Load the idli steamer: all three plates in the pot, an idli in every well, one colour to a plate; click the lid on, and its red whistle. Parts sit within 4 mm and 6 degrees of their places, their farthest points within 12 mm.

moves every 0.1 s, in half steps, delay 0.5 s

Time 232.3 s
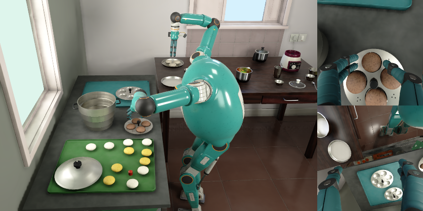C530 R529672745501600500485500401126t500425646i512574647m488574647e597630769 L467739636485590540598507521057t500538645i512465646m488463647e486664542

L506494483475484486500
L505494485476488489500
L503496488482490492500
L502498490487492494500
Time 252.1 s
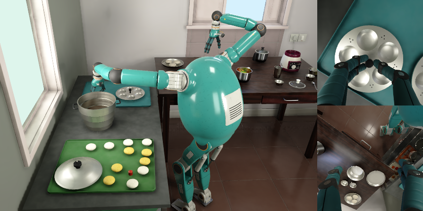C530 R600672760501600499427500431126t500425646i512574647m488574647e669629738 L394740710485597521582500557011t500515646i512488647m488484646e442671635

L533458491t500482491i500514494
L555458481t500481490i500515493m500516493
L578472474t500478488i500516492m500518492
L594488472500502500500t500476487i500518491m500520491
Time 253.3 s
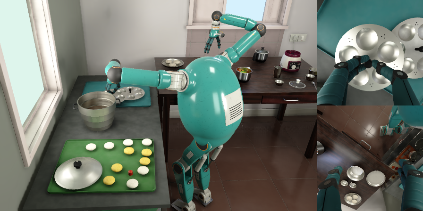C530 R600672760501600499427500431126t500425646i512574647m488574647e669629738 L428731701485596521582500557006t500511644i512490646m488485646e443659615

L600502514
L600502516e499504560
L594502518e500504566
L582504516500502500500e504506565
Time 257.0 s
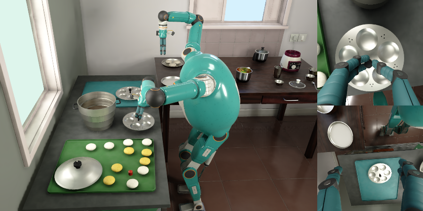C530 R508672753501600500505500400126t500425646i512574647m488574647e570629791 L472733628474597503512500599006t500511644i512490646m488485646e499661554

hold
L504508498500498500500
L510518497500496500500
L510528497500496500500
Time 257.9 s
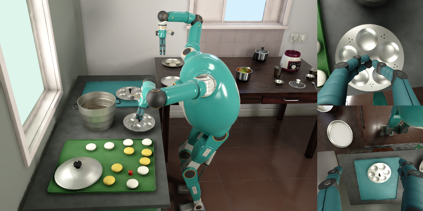C530 R508672753501600500505500400126t500425646i512574647m488574647e570629791 L474736628474597503510500599006t500511644i512490646m488485646e499664554

hold
Lt500488495i500508497m500512496
Lt500501500i500501500m500501500
Lt500502500i500499500m500499500
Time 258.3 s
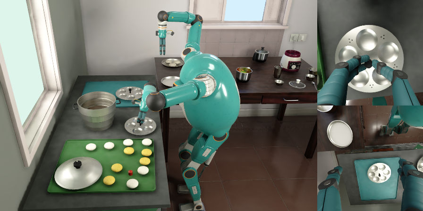C530 R508672753501600500505500400126t500425646i512574647m488574647e570629791 L474742628474597502509500600006t500511645i512491646m488485646e498667554

Lt500502500i500497500m500497500
Lt500502500i500496500m500496500
Lt500508500i500489500m500491500
Lt500519500i500478500m500481501
Lt500524500i500473500m500476501
Lt500520500i500479500m500482500
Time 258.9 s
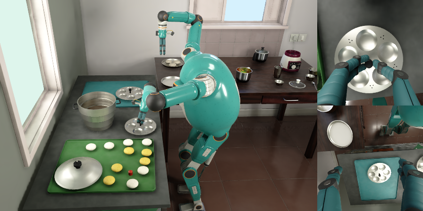C530 R508672753501600500505500400126t500425646i512574647m488574647e570629791 L474742628474597502509500600010t500514645i512489646m488484646e498667554

Lm500492500
Li500496500
hold
L498492499
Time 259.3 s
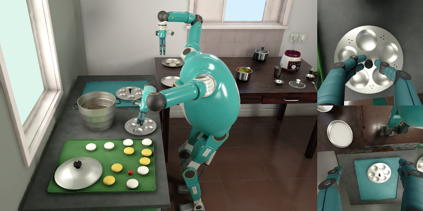C530 R508672753501600500505500400126t500425646i512574647m488574647e570629791 L474742628474597502509500600035t500526645i512476646m488472646e498667554

L499478494500498500500
L497466478499494502500
L493462452497486500500
L488472429497480500500
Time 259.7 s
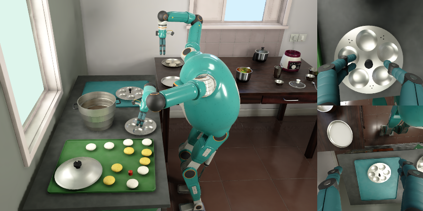C530 R508672753501600500505500400126t500425646i512574647m488574647e570629791 L474742628474597502509500600064t500541645i512460646m488460647e498667554

L484486411497476500500e558476449
L488498403497472500500e563482450
L490502400496470502500e564486455
L496504399496472502500e564488461
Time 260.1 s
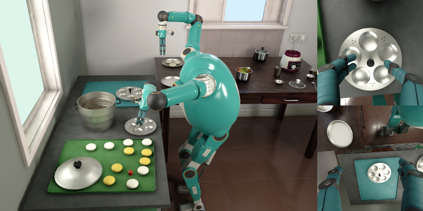C530 R508672753501600500505500400126t500425646i512574647m488574647e570629791 L474736624474596501506501600064t500541645i512460646m488460647e502662550

L502502401496472502500e562490467
L509504402494470501500e563488470
L512502401496470502500
L518500403496472502500
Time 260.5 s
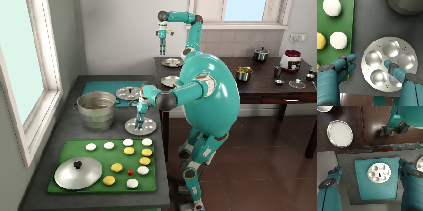C530 R508672753501600500505500400126t500425646i512574647m488574647e570629791 L471734604474596494486502599064t500541645i512460646m488460647e516658539

L525506404494472501500
L528502406496472502500
L534502408496472502500
L536506412496474502500
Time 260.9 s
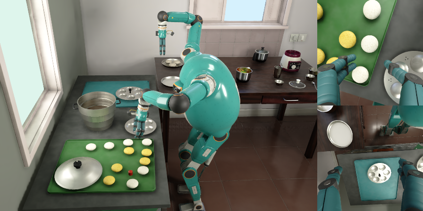C530 R508671753501600500505500400126t500425646i512574647m488574647e570629791 L472734582475596486464505593064t500541645i512460646m488460647e531655532

L532510421496476502500
L524514441497482500500
L515518466498490499500
L508516483498494499500
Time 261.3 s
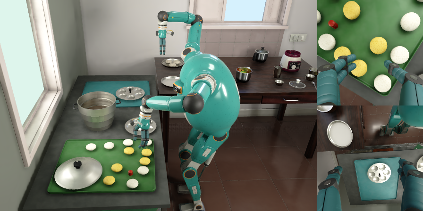C530 R508672753501600500505500400126t500425646i512574647m488574647e570629791 L477735560478595478445506583064t500541645i512460646m488460647e546652528

L502508494
hold
hold
hold
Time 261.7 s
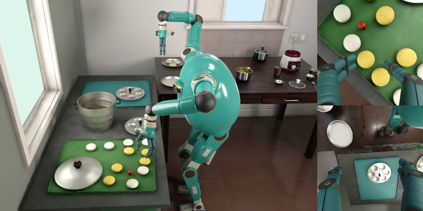C530 R508672753501600500505500400126t500425646i512574647m488574647e570629791 L484738545481594473432507573064t500541645i512460646m488460647e554651528

hold
L500514497
L499528494
L498534496
L498530499
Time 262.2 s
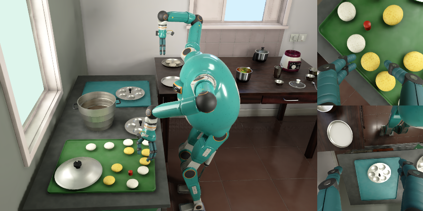C530 R508672753501600500505500400126t500425646i512574647m488574647e570629791 L484739543482594472431508572064t500541645i512460646m488460647e554651528

L500518500
hold
hold
Lt500496500i500504500m500504500
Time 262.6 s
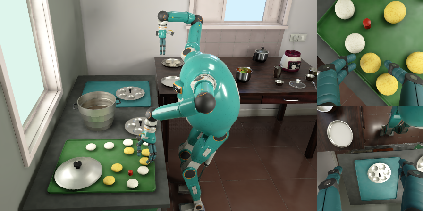C530 R508672753501600500505500400126t500425646i512574647m488574647e570629791 L484744542481594472431508572064t500541645i512460646m488460647e552652527

Lt500489500i500511500m500511500
Lt500496500i500503500m500503500
Lt500498500i500502500m500502500
Lt500499500i500501500m500501500
Lt500496500i500504500m500504500
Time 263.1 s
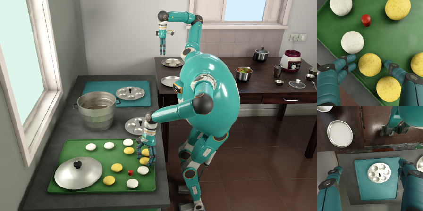C530 R508672753501600500505500400126t500425646i512574647m488574647e570629791 L484747542482594472431508572063t500541645i512460647m488460647e551653527

Lt500497500i500503500m500503500
Lt500499500i500501500m500501500
Lt500497499i500501499m500503499
hold
L500498500i500502500
L499484504t500497500m500504500
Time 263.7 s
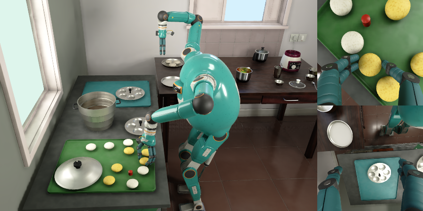C530 R508672753501600500505500400126t500425646i512574647m488574647e570629791 L484746542481594472431508572048t500533645i512468646m488467647e551653527

L496468515
L492462541
L486462569500502500500i500501500
L481472588500504500500
L478482599e424514515
L476490602500502500500e410512523
L476492605500504500500
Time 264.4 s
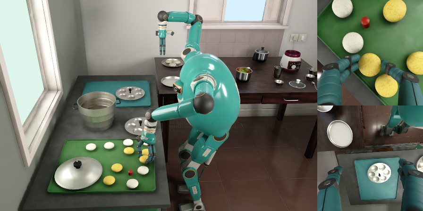C530 R508672753501600500505500400126t500425646i512574647m488574647e570629791 L483742545481594472431508572047t500532645i512470646m488467647e551652527

L478498606
L478498606500502500500
L476498605502502501500
L477498600502504501500e412516564
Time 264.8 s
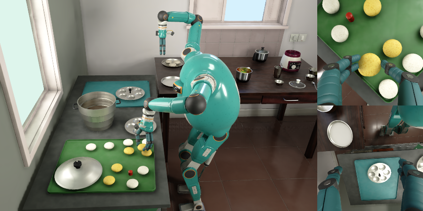C530 R508672753501600500505500400126t500425646i512574647m488574647e570629791 L479736565481594472432508573046t500532645i512470646m488467647e535655530

L480498597e418512569
L484498585500502500500e432512564
L486498565e453508550
L490500540501502498500
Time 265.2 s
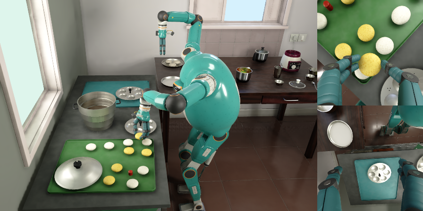C530 R508672753501600500505500400126t500425646i512574647m488574647e570629791 L474735588480594472434508575046t500532645i512470646m488467647e514661541

L494498518
L499502504
hold
hold
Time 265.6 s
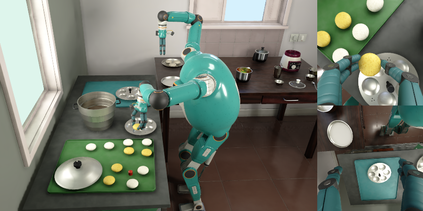C530 R508672753501600500505500400126t500425646i512574647m488574647e570629791 L470735609479594473436508576046t500532645i512470646m488467647e498663554

L503512500
L503524500
L504538501
L504544501
L503538500
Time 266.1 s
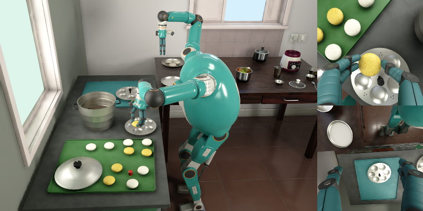C530 R508672753501600500505500400126t500425646i512574647m488574647e570629791 L469735612480594473436508577046t500532645i512470646m488467647e497663556

L501526498
L500514500
hold
Lt500497500i500501500m500505499
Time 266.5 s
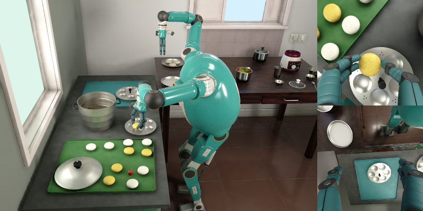C530 R508672753501600500505500400126t500425646i512574647m488574647e570629791 L470741612480594473436508577046t500532645i512470646m488467647e496668557

hold
Lt500498500m500504499
Lt500499500m500501500
Lt500501500i500499500m500499500
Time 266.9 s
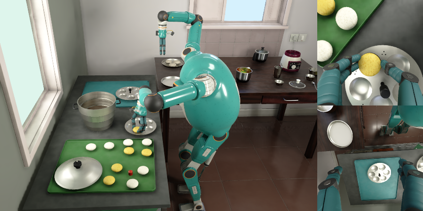C530 R508672753501600500505500400126t500425646i512574647m488574647e570629791 L470745612479594474436507577046t500532645i512470646m488467647e496670557

Lt500503500i500497500m500498500
Lt500504500i500495500m500497500
Lt500505500i500495500m500496500
Lt500505500m500498500
Lt500505500
L501500498t500504501
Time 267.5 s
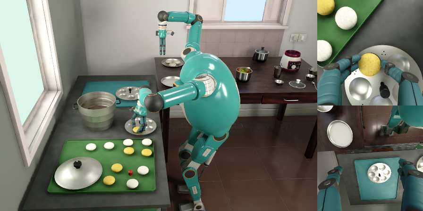C530 R508672753501600500505500400126t500425646i512574647m488574647e570629791 L470745612479594474436507577046t500532645i512471646m488466647e496670557

L502488494t500504501
L505474484501504498500
L512466461505510494500t500500501i500498500
L521466436507516490500t500499500m500501500
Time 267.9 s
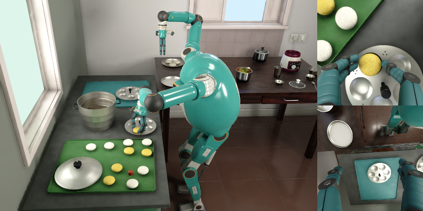C530 R508672753501600500505500400126t500425646i512574647m488574647e570629791 L470745612479594474436507577053t500535645i512466646m488463647e496670557

L526474415510520487500
L528486406511522486500e605460424
L529492402511524486500
L530496403512524484500
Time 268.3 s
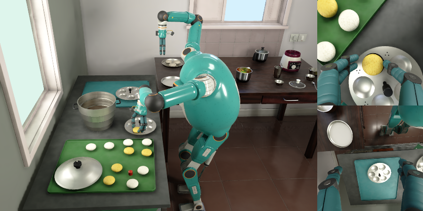C530 R508672753501600500505500400126t500425646i512574647m488574647e570629791 L471742610480595475438507578058t500539646i512466646m488463647e501666552

L529500404512524484500
L527502408511522486500
L526506415510520487500
L522510427508518489500
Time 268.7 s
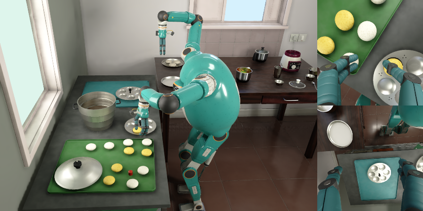C530 R508672753501600500505500400126t500425646i512574647m488574647e570629791 L477737591486598485452506587057t500538646i512464646m488463647e523658535

L514514448506514492500
L508514469504510495500
L505510486
hold
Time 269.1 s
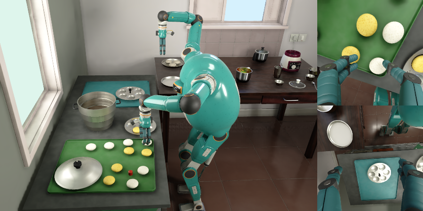C530 R508672753501600500505500400126t500425646i512574647m488574647e570629791 L483737570495600496468503595057t500538646i512464646m488463647e543653529

hold
L500500500
L500502500t500504500i500495500m500496499
L500514500
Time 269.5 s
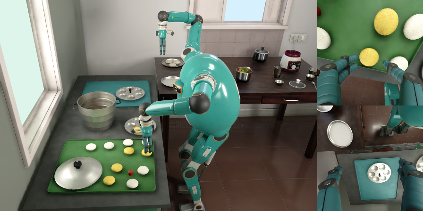C530 R508672753501600500505500400126t500425646i512574647m488574647e570629791 L486740560500600500477500597057t500538646i512464646m488463647e547653528

L499526502i500496500
L499528502
L498526499
L500516500
hold
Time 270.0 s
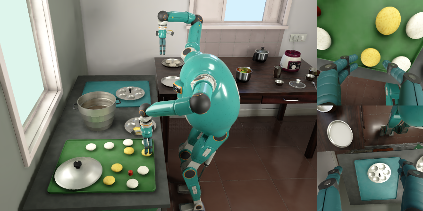C530 R508672753501600500505500400126t500425646i512574647m488574647e570629791 L486741560500600500477500597060t500539646i512462646m488462647e547653528

hold
hold
Lt500492500i500508500m500509500
Lt500498500i500501500m500501500
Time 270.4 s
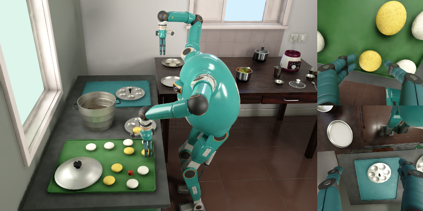C530 R508672753501600500505500400126t500425646i512574647m488574647e570629791 L486747560500600500477500597064t500541646i512460646m488459646e545655528

Lt500496499i500503500m500503500
Lt500495500i500505500m500505500
Lt500495500i500505500m500505500
Lt500495500i500505500
Lt500496500i500505500m500505500
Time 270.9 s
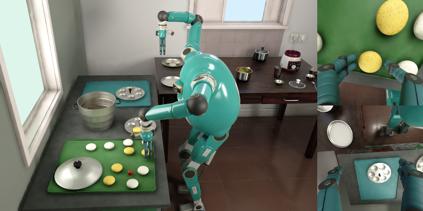C530 R508672753501600500505500400126t500425646i512574647m488574647e570629791 L486747560500600500477500597059t500539646i512463646m488462646e545655528

Lt500498500i500501500m500501500
Lt500497500i500501500m500502500
Lt500496499i500502500m500502500
L500492503m500503500
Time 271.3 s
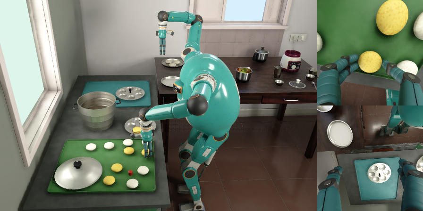C530 R508672753501600500505500400126t500425646i512574647m488574647e570629791 L486747560500600500477500597050t500534645i512467646m488466646e545655528

L500478507
L500466527i500503499
L501460556
L500464580
L501474596500502500500e449500514
L500484603
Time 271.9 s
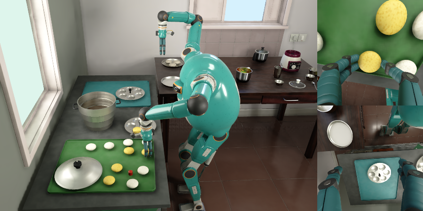C530 R508672753501600500505500400126t500425646i512574647m488574647e570629791 L486744561500600500477500597047t500532645i512468647m488467647e545654528

L501490606
L501496606
L501496606502502501500
L502498601
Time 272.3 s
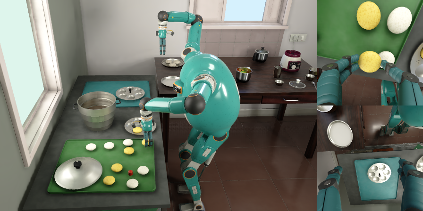C530 R508672753501600500505500400126t500425646i512574647m488574647e570629791 L486737577500600500477500597047t500532645i512468646m488468647e539654529

L500498593e419512554
L499498574
L500498553
L502498531
